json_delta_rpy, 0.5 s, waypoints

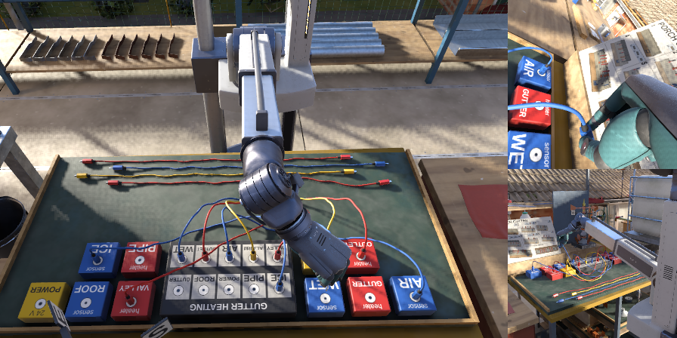R 859 95 193, 13 9 -99, 53 83 15, 0, tips 15 39 121, 16 63 122, 7 32 70, -8 28 64, -17 31 56. Base. Camera 1138 -63 849, -64 4 -77, 6 100 0

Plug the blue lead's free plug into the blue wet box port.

{"arm": {"position": {"x": 1.8, "y": -10.2, "z": 3.5}, "rotation": {"roll": 9.8, "pitch": 24.1, "yaw": -18.6}, "thumb": {"thumb_x": 2.1, "thumb_y": 13.6, "thumb_z": -5.6}, "index": {"index_x": 2.1, "index_y": -15.6, "index_z": -4.9}, "middle": {"middle_x": 0.0, "middle_y": -0.1, "middle_z": -0.3}, "ring": {"ring_x": -0.1, "ring_y": 0.0, "ring_z": -1.1}, "little": {"little_x": 0.4, "little_y": 0.1, "little_z": 0.6}}, "base": {"forward": 0.1, "left": 0.0, "turn_left": 0.0}}
